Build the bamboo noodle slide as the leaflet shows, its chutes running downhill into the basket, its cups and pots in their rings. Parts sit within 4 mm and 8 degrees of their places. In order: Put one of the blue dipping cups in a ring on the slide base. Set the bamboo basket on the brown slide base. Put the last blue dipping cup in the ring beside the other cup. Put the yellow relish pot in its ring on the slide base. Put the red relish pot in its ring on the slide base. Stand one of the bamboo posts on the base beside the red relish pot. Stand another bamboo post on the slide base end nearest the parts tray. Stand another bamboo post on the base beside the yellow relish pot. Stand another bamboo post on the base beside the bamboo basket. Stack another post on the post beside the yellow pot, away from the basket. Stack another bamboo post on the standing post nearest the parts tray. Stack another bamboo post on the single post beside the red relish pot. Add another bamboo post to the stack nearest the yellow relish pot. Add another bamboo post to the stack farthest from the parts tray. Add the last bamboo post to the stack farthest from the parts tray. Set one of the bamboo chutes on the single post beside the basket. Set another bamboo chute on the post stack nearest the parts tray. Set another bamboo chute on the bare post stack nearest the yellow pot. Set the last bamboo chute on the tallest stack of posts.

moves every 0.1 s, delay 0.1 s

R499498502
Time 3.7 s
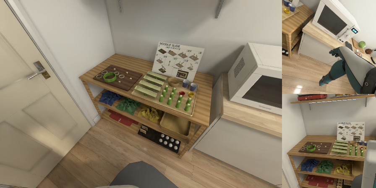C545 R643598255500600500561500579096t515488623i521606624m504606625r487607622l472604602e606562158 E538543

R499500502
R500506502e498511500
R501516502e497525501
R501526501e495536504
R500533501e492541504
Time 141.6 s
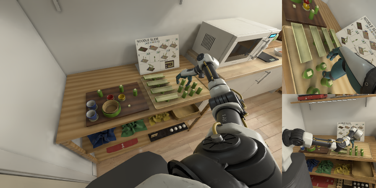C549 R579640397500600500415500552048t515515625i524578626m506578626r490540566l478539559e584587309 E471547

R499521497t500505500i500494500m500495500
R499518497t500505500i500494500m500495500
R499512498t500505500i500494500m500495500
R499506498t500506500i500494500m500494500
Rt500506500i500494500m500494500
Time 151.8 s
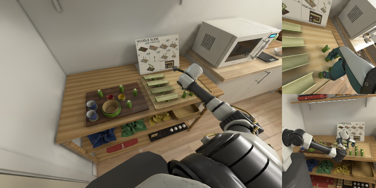C549 R583639391500600499551501586050t515514625i523579625m506579625r490540566l478539559e594597291 E471547

R543498503501520500500
R542498502500520500500
R543499501500520499500
R539499500500518499500
R534499499500516499500
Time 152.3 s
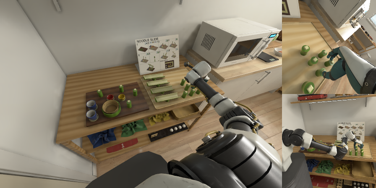C549 R602639393500600500575500566050t515514625i523579625m506579625r490540566l478539559e594594295 E471547

R527498499500513500500
R520499498500510500500
R513498498500507499500
R506498498
hold
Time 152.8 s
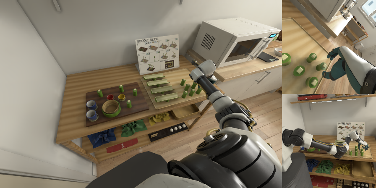C549 R616639393500600499588500548050t515514625i523579625m506579625r490540566l478539559e591594298 E471547

hold
hold
R499506498t500505500i500495500m500495500
R498514498501500501500
R498521498t500505500i500495500m500495500
R499521499t500505500i500495500m500495500
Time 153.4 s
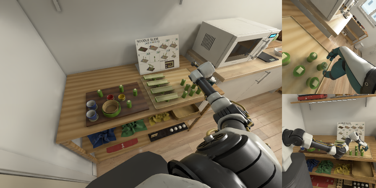C549 R616643392500600500588500548042t515518625i523575626m506575625r490540566l478539559e589595298 E471547

R499519499t500505500i500495500m500495500
R499514499t500505500i500495500m500495500
R499506499t500505500i500495500m500495500
Rt500505500i500495500m500495500
Rt500505500i500494500m500495500
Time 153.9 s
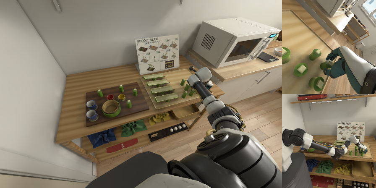C549 R616651393500600500588500548028t515525625i523568626m506568625r490540566l478539559e585599298 E471547

Rt500503499i500498499m500499499
Rt500508498i500497499m500498499r500500499l501501499
Rt501513496i499496498m500496498r500500497l501500497
Ri499495498m500495498l501500497
R499497498t501512497i499493498m500494498r500500497l501500497
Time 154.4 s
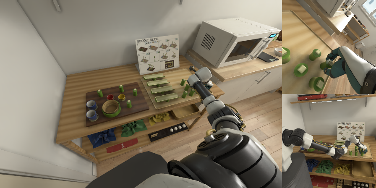C549 R616651393500600500588500548025t515527624i524567625m506567625r490540564l479539558e585599298 E471547

R499491498r500500497l501500497
R498483498500499500500
R493473499500498500500r500500497l500500498
R486467499500496500500
R473462499500492500500i499494499r500501497l500501498
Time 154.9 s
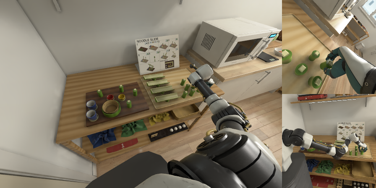C549 R614644392500600500587500550025t515527624i524566625m506566625r490540560l479539554e588597298 E471547

R462463498500488500500
R451472498500485500500
R445483499500484500500r500501498l500501499
R440491500500483501500
R440493500500482501500
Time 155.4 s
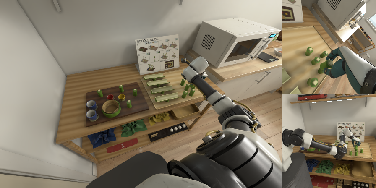C549 R593631392500600500574500568025t515527624i524566625m506566625r490541557l479541552e593594296 E471547

R440494499500482500500r499501499l500501499
R441494499500482500500
R441494499500482500500
R441494500500482500500
R440494500500482500500
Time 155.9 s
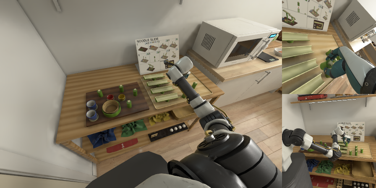C549 R564629392500600500549500587025t515527624i524566625m506566625r490542556l478542551e579606298 E471547

R441494499500483501500
R441493499500483501500
R441494499500482500500
R440494499500482500500
R442494499500482500500
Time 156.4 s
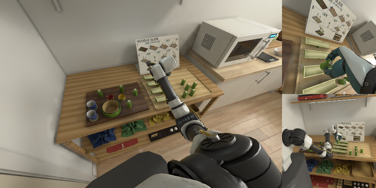C549 R534627393500600500521500598025t515527624i524566625m506566625r490542556l478542551e555616301 E471547

R442493499500483501500
R441494499500482501500
R441494499500482500500
R441493499501482500500
R441493498501483500500
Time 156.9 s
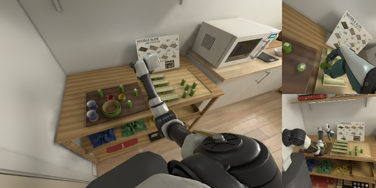C549 R506625393500600500490500600025t515527624i524566625m506566625r490542556l478542551e531617303 E471547

R442494498500483500500
R441494499500482500500
R443494499500482501500
R447494499500484501500
R456494498500487500500
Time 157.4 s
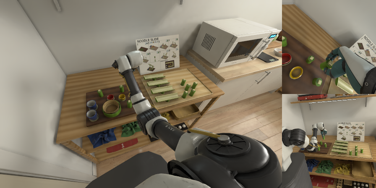C549 R477622393500600500461500592025t515527624i524567625m506566625r490542556l478542551e511610304 E471547

R467495499501490500500
R476496498501493501500
R487497499500496501500
hold
R500498499500500500500
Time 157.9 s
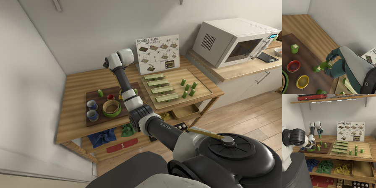C549 R464621393499600499449500586025t515527624i524567625m506566625r490542556l478542551e502605304 E471547

hold
hold
R500505498
R500511498501501501500
R501517497
R501517498501501501500
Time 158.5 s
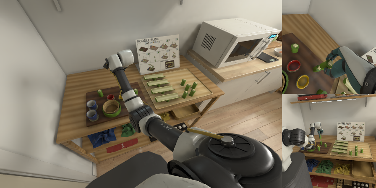C549 R464624393499600500449500586025t515527624i524567625m506566625r490542556l478542551e502606304 E471547

R500516498
R500514498
R499510498501500500500
R499507499
R499506499
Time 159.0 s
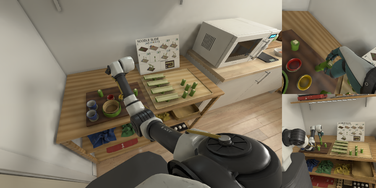C549 R465632392498600501450498587025t515527624i524566625m506566625r490542556l478542551e504609301 E471547

R500505499
R500504498
R500503499
hold
hold
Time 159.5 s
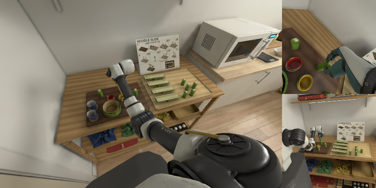C549 R464635392498600501450498587025t515527624i524567625m506566625r490542556l478542551e504610300 E471547

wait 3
Rt501506499i500496499m500497499
Rt500501500i500499500m500499500
Rt500498500i500502500m500502500
Rt500496500i500505500m500505500
Rt500490500i500511500m500511500r500499502l500499501
Rt500489500i500512500m500511500r501497503l501498505
Rt500493500i500507500r500499506l500499504
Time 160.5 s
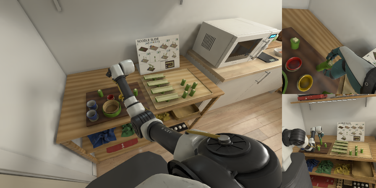C549 R464635392498600501450498587036t515522624i524572626m506572625r490542556l478541551e504610300 E471547

Rr500499504l501498504
Rl500499504
Rr500500502l501499504
Rr500500502
R499497498r500500502
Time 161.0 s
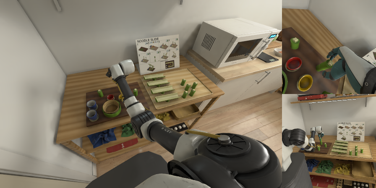C549 R464635392498600501450498587050t515514624i524579626m506580625r490540563l479539558e504610300 E471547

R500493498r500500502
R500487498r500500502
R503480499r500500502
R509473500500502500500
R523476501500505500500
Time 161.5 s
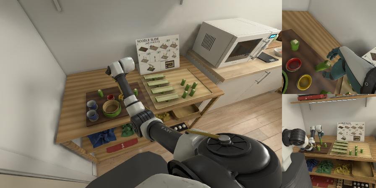C549 R465630392498600501450498587050t515514624i524579626m506580625r490540566l479539559e504609301 E471547

R541487502500508500500
R555499502499510500500
R559504503499511500500
R558505503500512499500
R558505503500512499500
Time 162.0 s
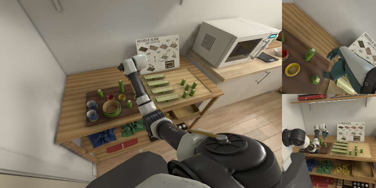C549 R488627394498600501464498593050t515514624i524579626m506580625r490540566l479539559e516613303 E471547

R558504503500511499500
R557504503500511500500
R557505503500511500500
R558505503500512500500
R558504503500512499500
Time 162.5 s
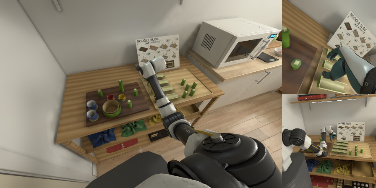C549 R516630396499600501483499599050t515514624i524579626m506580625r490540566l479539559e540617303 E471547

R558504503500511499500
R557504503500511500500
R558504503500511500500
R558504503499512500500
R558504503499512499500
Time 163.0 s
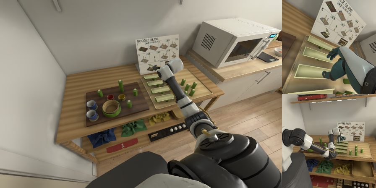C549 R545633398499600501502499600050t515514624i524579626m506580625r490540566l479539559e565612301 E471547

R558505503500512499500
R557505503500511500500
R558504503500511500500
R558504503500511500500
R555504502500511499500
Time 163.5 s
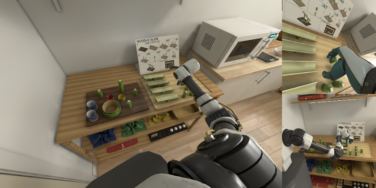C549 R574637401499600500522500598050t515514624i524579626m506580625r490540566l479539559e584602298 E471547

R547503502500510499500
R537502501500508499500
R528501501500506500500
R518500500
hold
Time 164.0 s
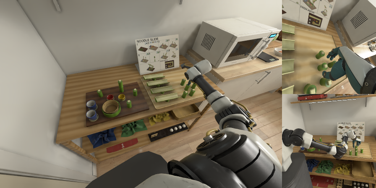C549 R594639402499600500536501593050t515514624i524579626m506580625r490540566l479539559e591595297 E471547

hold
hold
hold
hold
R499506499t500505500i500495500m500495500
R499515499
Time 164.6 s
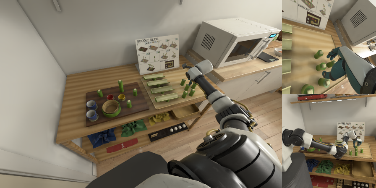C549 R595639402500600500536501593050t515514624i524579626m506580625r490540566l479539559e591594298 E471547

R499522499t500505500i500494500m500495500
R500522499501501499500t500504500i500494500m500495500
R499518499t500504500i500494500m500495500
R499513498t500504500i500494500m500495500
R500506499t500504500i500494500m500495500
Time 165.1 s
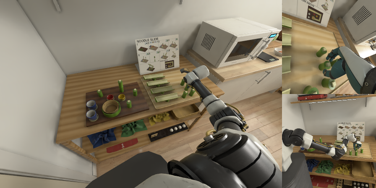C549 R595649402500600500536500593035t515521625i524570626m506572625r490540566l479539559e586599297 E471547

Rt500504500i500494500m500495500
Rt500505500i500494500m500495500
R499498498t499500500i500499500m500495500
Rt500504499i499497499m500499499
Rt501509497i499495498m500498498r500500498l500501499
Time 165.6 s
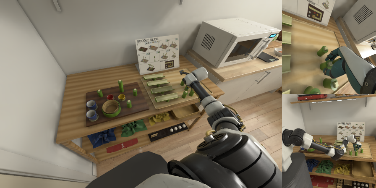C549 R595651402500600500536500593026t515523625i524564626m506565626r490540566l479539559e585600297 E471547

Rt501513497i499494498m500497498r500500497l500500497
R499497499t501510498i499495499m500497499r500500497l501500497
R499492499r500500497l501501497
R496485498r500500497l501501498
R488479497i499494498r500500497l500500498
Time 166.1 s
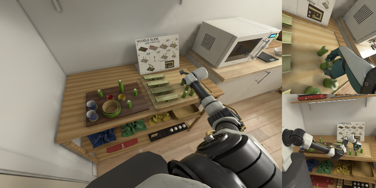C549 R595650402500600500536500593025t515525624i524564626m506566625r490540563l479539556e586600297 E471547

R478476495m500496499r500500497l500500498
R463477493l500500498
R452480490t501510498r500501497l500501498
R445483489t502511498
R444483490t502512497i499493498m500495498l500501499
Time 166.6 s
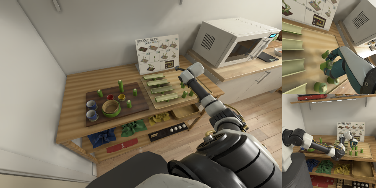C549 R582641400500600500536499593025t515525624i524564626m506566625r490540558l479540553e586601296 E471547

R444485490r500501499l500501499
R444486490
R444487489r499501499
R443487489
R445488489
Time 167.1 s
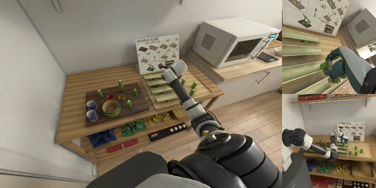C549 R555634395500600501537499593024t515525624i524564626m506565625r490542557l478541551e569612299 E471547

R444487489r500502499
R445487489
R444487489
R444488489
R445488489
